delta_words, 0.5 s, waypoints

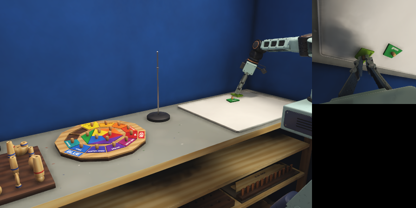R 486 406 1541, -34 93 12, -34 -1 -94, 12. Base. Camera 448, 0 30 95, 100 2 0

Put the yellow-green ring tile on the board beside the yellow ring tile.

R left 36 up 55 near 56 cw 4 close 12 B500500500
